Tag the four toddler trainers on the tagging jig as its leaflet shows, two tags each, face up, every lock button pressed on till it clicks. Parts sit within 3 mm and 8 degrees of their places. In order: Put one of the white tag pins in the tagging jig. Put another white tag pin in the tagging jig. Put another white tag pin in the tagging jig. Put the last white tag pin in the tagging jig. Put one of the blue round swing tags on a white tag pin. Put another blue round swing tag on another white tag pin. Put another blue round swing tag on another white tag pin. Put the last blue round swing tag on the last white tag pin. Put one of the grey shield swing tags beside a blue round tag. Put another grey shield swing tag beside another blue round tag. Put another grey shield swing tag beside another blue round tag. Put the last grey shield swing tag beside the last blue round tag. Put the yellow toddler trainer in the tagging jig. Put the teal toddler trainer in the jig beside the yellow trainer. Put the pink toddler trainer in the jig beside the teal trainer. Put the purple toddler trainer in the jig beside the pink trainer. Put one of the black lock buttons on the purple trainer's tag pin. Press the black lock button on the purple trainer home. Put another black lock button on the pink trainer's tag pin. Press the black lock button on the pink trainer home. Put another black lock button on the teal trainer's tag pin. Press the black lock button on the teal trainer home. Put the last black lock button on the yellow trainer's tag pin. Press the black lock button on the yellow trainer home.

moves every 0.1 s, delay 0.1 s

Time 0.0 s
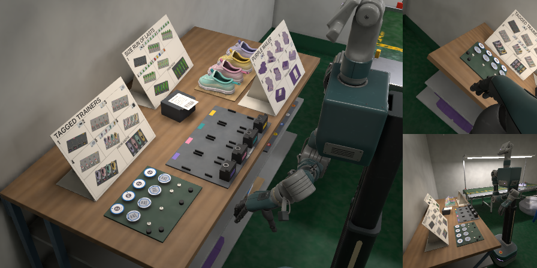C540 R544779485501600500406501533096t515488623i521606624m504606625r487607622l472604602e598768544

hold
Rm500498500
Ri498500500m500481499r500489501l500498501
Ri496500500m500456485r500458494l502476507
Ri495500500m502445462r502436467l506446496
Rm502458456r503449447l507439468
Ri498500500m502482468r502476456l504462454
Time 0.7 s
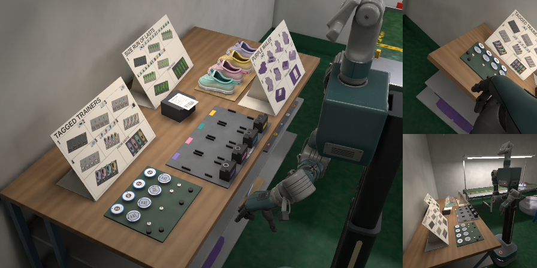C540 R544779485501600500406501533076t515488623i517605624m505553600r488551603l476564606e598768544

Rl502488463
Rm500499494l500500483
Ri500499500m500500496r500501495l501500494
R494502508500498500500t500506501i500494501e491500512
R484504520500495500500t500511501i500489501m500500498e477499531
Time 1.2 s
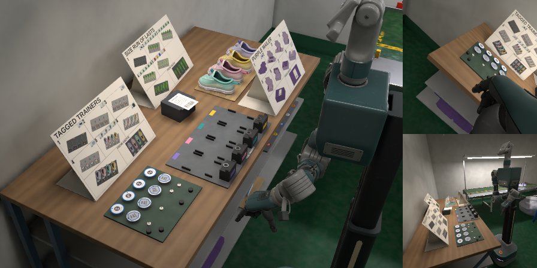C540 R544779485501600500406501533071t515488623i516604624m506544575r490540568l479539560e598768544

R474507532500493500500t500512501i499485498e466495549
R468508539500491500500t500511499i499486492e469493555
R467509542500490500500t500511494i500487485e481492553
R468508541500490500500t500513485i501489485e491492549
R468508540500490501500t501511484i502490491
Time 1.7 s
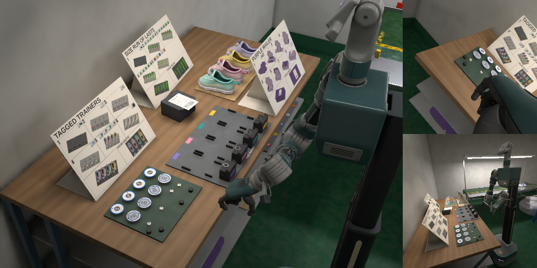C540 R528783503501600500402501519040t515507621i515581614m506544574r490540566l479539559e585766567

R467508540500490501500t501508488i502490497
R467509541500490500500t501510494i501494499
R467509541500490500500t501510498i501495500
R467509540500490501500t500505500i500496500e496483538
R467508540500490501500t500501500
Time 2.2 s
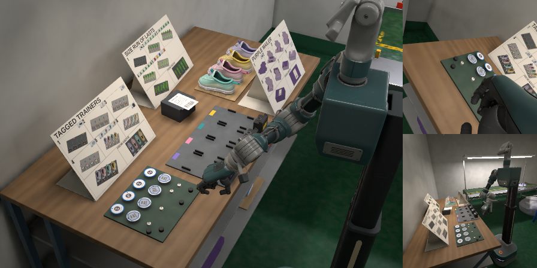C540 R511788524501600500400501500018t517523606i517569608m506544574r490540566l479539559e583760588

R467509540500491500500
R467509540500491500500t500503500
R468510540500492501500t500500499
R468512540500492501500t500505499i501494498m500500499r500500498l500500499
R469516538500491501500t500502500i500500499m500500501r500499500l500501500
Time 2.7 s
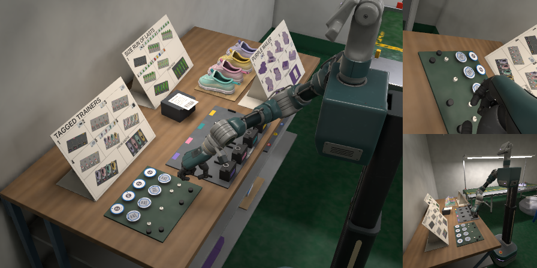C540 R493793546500600500401500484016t517525606i517567608m506544574r490540566l479539559e580751603

R470520537500489500500t501504499i501496498m500500499r500500499
R477524529500491500500t500500501i499503501m500500501r500500501l500500501
R485526518500495501500
R494520506500498501500
R499509500i500501500
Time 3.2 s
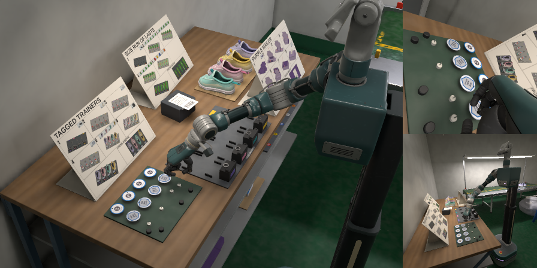C540 R480805561500600500405500470013t517527607i517567608m506543574r490540566l478539560e576745608

hold
hold
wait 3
R502499498
hold
hold
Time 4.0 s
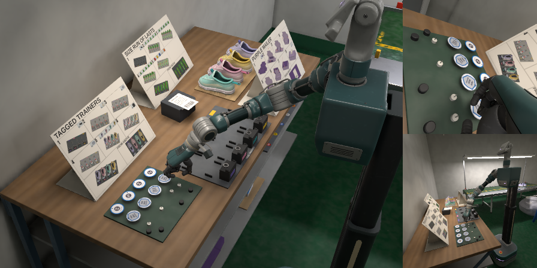C540 R480806561500600500405500470013t517527607i517567608m506543574r490540566l478539560e576745607

R500501499
R500511498
R500521498
R500526499
R499523499
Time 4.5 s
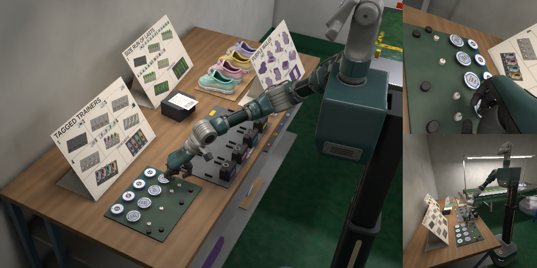C540 R480811561500600500405500470013t517527607i517567608m506543574r490540566l478539560e576747605

R500520499
R501516499e496501496
Re497499499
R501503499
hold
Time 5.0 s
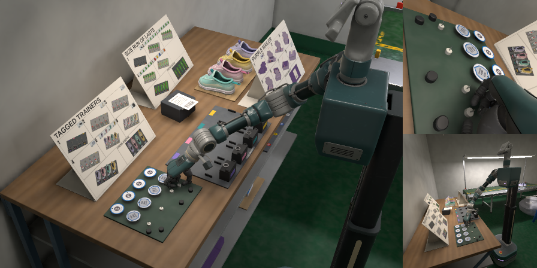C540 R480819561500600500405500470013t517527606i517567607m506543574r490540566l478539560e575748602

hold
R501501499t501505500i500496500
R501500499
hold
Ri500496500
Ri500496501
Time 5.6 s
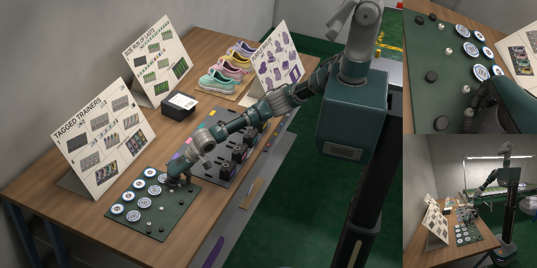C540 R480819561500600500405500470007t518531606i518564607m506543574r490540566l478539560e575748602

Rt500501501i501496501
Rt500502500i501496500
Rt500503500i501495500
Rt500501500i499500500
Rt500501499i500498499m500500499r500500499l500500499
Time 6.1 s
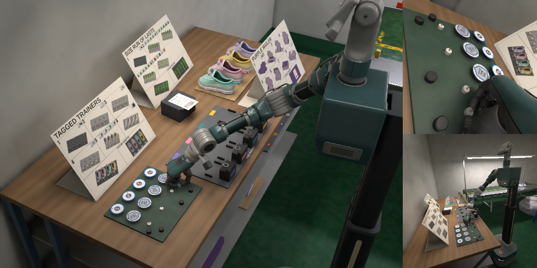C540 R480819561500600500405500470003t518533607i519559608m506543574r490540566l478539560e575748603

Rt500502498i500497498m500500497r500500497l501500497
hold
R501499499t501503499i501496499m500500497r500500497
R501494499t500502500i500498500m500500497r500500497l501500498
R501487499500499500500t500501500m500500497l500500498
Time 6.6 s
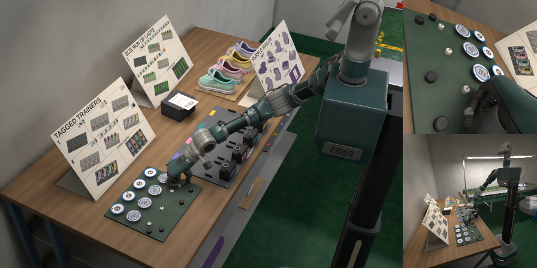C540 R480819561500600500405500470002t518534606i518558607m506543571r490540563l479539557e575748603

R500475498500497500500m500500497r500501498l500501498
R501465500501494500500
R506457506501490500500
R514455513500488500500
R525464524500487500500
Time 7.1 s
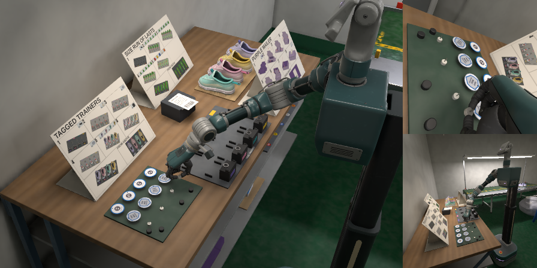C540 R481806562500600500407500462003t518533606i518558608m506543567r490541561l479540555e575743609

R534476533500488500500
R540488539500490499500t500503499i500497499
R541494540500492499500r500501499
R541498540500492499500i501496498m500501499l500500499
R540499540500492499500t501504498m500501498r500501498l500501498
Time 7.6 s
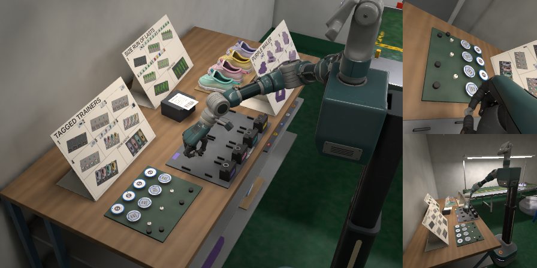C540 R497794580500600500416500445002t517534606i518558608m506543567r490541560l479540555e591732627

R540500540500491500500i501496498
R540500540500491500500r500501498
R540500540500491499500
R540500540500491499500t500503499
R540500540500491499500i500497499
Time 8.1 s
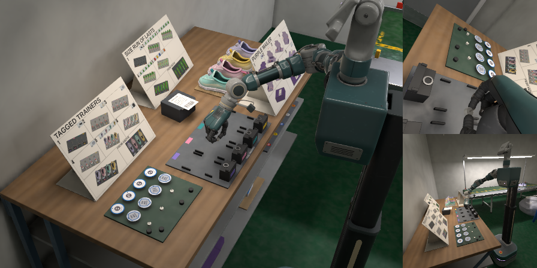C540 R518794602500600500426500433002t518534606i519558608m506544565r490542558l478541553e610721637

R540500540500491500500t500502500m500500501r500499501l500499501
R540499540500490500500m500500502r500499502
R540500540500490499500t500502499l501499502
R540500539500492499500
R540500539501493500500
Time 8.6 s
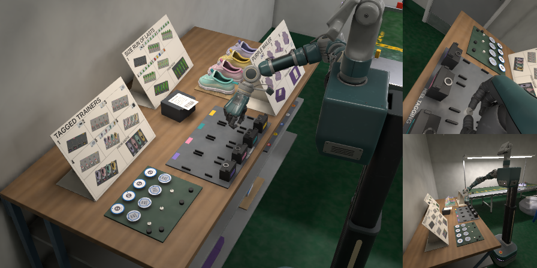C540 R539794624500600500438500421003t518533607i518558608m506544567r490541559l478540554e625711641

R541501540501493500500
R539503539500492499500e509487501
R533506532500491499500
R524507524500491500500
R514506512
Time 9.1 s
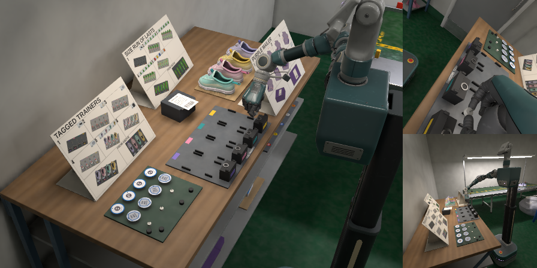C540 R558795644500600500450500414003t518533606i518558608m506544567r490541560l479540555e631704641

hold
hold
hold
hold
R501507501
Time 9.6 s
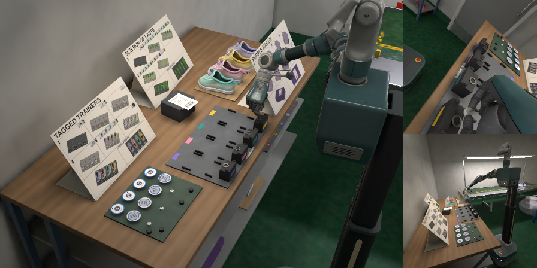C540 R562797648500600499454499411003t518533606i518558608m506544567r490541560l479540555e631705641

R501514503
R501518503
R501516503
R501513501501499500500
R500509499
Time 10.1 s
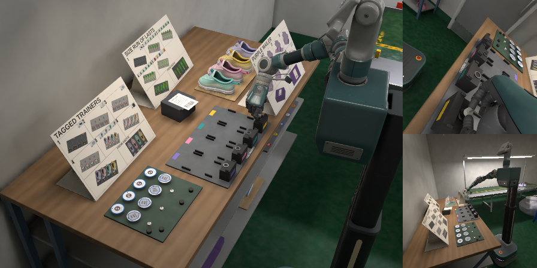C540 R562804649500600499453499411003t518533606i518558608m506544567r490541560l479540555e629710640

R500504498
hold
R501500499
hold
Ri500498499
Rt500501500i500499500
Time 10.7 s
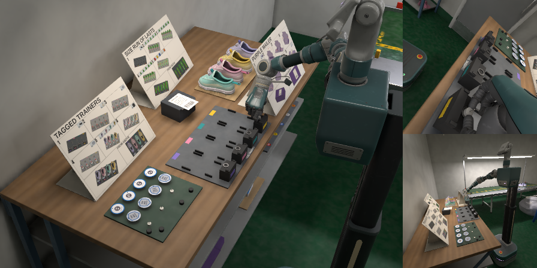C540 R562806650500600500454500411003t518533606i518558608m506544567r490541560l479540555e628712640

Rt500499500i500501500
Rt500498500i500501500
Rt500498500i500502500
Rt500497500i500503500
Rt500496500i499506501m500500501r500500501l500500501
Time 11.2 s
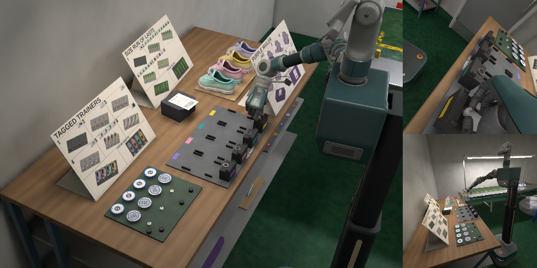C540 R562806650500600500454500411005t518531607i519559607m506544567r490541560l479540555e628712640

Rt500498500i499507501m500499503r500499503l500500502
Ri499507501m500499505r500499504
Rm500499505r500498503l500500502
Ri499500500r500500502l500500502
Ri500498500m500500502r500500502
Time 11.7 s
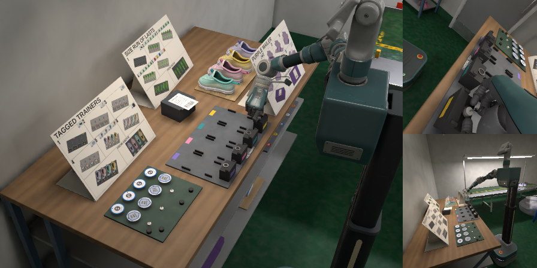C540 R562806650500600500454500411011t518529607i517567608m506543573r491540564l479540557e628712640

Rl500500502
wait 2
R501487499500501500500t500498500i500501500l500499501
R499474497
R489468487500503500500
R478472474500504500500i500501500
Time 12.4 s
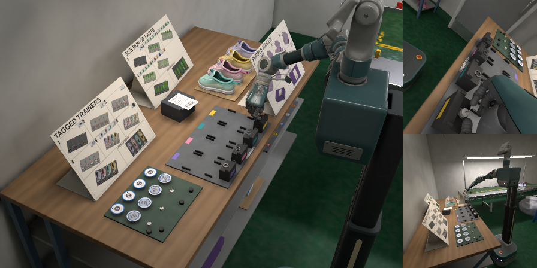C540 R562801650500600500453500412012t517528606i517566608m506543574r491540566l478539560e630708641

R469483465500504500500
R463493460500503500500
R461498457500503500500
R461499457500503501500e480514499
R463499457500503501500e478516498
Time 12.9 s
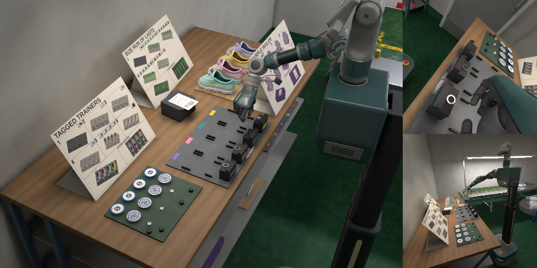C540 R546794632501600500448501415013t517527607i517567608m506543574r491540566l478539560e627709641

R462499458500503501500e476518496
R462500457500503500500
R462499457500503500500
R462499457500503501500
R463499458500503501500
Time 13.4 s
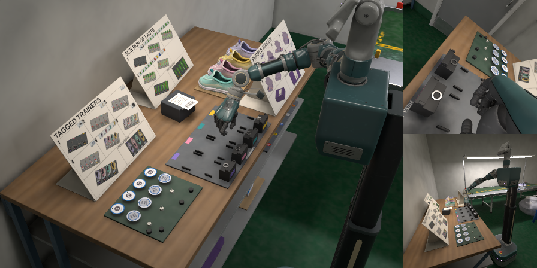C540 R526794610501600500444501417013t517527607i517567608m506543574r491540566l478539560e613719638

R462499458500504501500
R462499458500504500500e463514487
R462500457500503500500e462512485
R462499457500503501500
R463499457500503501500
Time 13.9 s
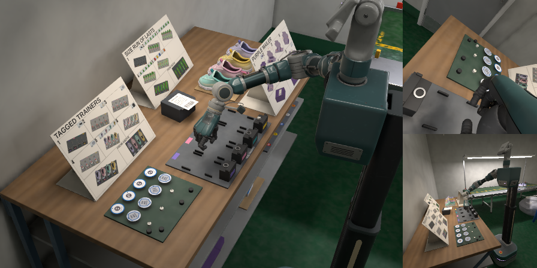C540 R505794588501600500439500421013t517527607i517567608m506543574r491540566l478539560e594727632

R463499458500503501500
R462499458500503500500
R462500457500503500500
R463503458500503501500
R466510461500503501500
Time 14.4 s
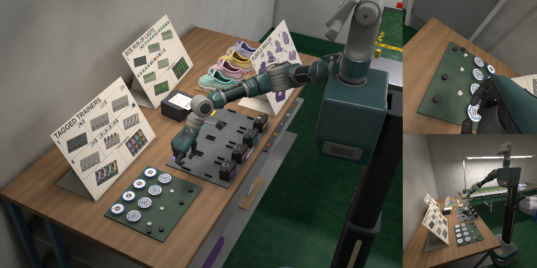C540 R485794566501600500435500424013t517527607i517567608m506543574r491540566l478539560e573733618

R474522470500503501500e473507468
R484533480
R493536491
R499533497
R501520500
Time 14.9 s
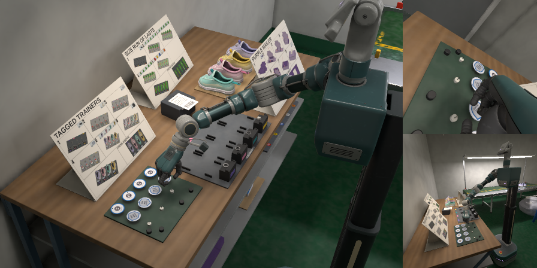C540 R473806553500600500432500427013t517527607i517567608m506543574r491540566l478539560e561738602

hold
hold
hold
R500509498
R500518498
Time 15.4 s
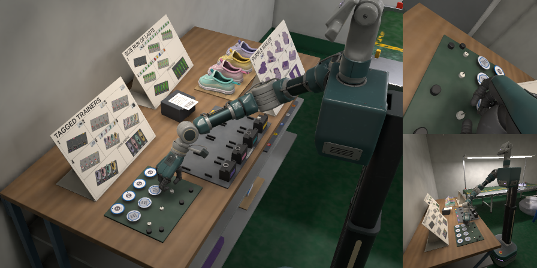C540 R473812553500600500432500427013t517527607i517567608m506543574r491540566l478539560e562740600

R500520497
R500515499
R501509498
hold
hold
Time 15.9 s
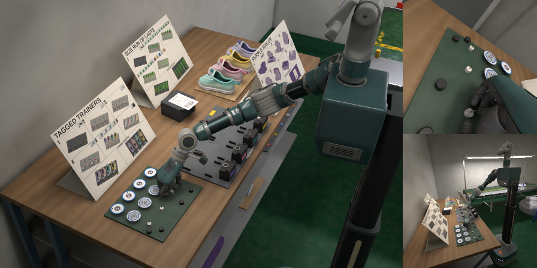C540 R473819552500600499432499427013t517527606i518567607m506543574r491540566l478539560e561742594

R502501499t500503500i500498500
R502500499t500505500i500495500
hold
Ri500496500
Ri500496500
Rt500501500i500496500
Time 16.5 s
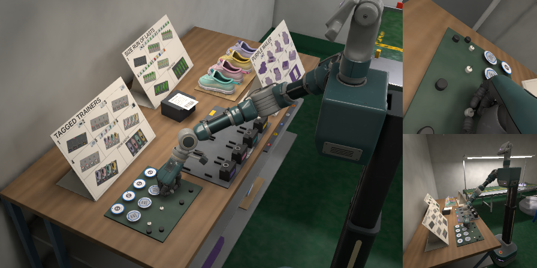C540 R473819552500600500432499427006t517531606i518563607m506543574r491540566l478539560e561742595

Rt500502500i500496501
Rt500503500i500496501
Rt501500500i500500501
Rt500501499i500498499m500500499r500500499l501500499
R501501500t501503498i501497498m500500497r500500497l501500497
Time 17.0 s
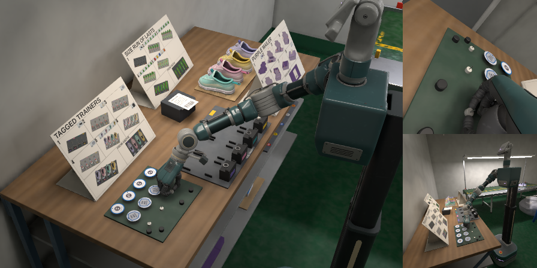C540 R473819552500600499432499427003t517533607i518559608m506543574r491540566l478539560e561742595

Rt500503498
R501499499t500504499i501496499m500500497r500500497l501500497
R501494499m500500497r500500497l501500497
R501488499m500500497
R500478499500499500500i500496498m500500497r499500497l500500498
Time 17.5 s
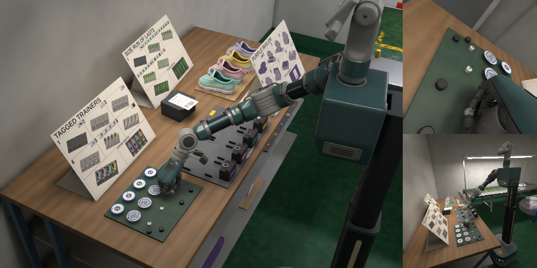C540 R473819553500600500432500427002t518534606i519558608m506543570r491540562l479539556e561742595

R501468499500498500500
R503457501500497500500m500500497r499501498l500501498
R507452505500497500500e503481526
R518460515500497500500
R530472525500496500500m500501499r500502499l500501499
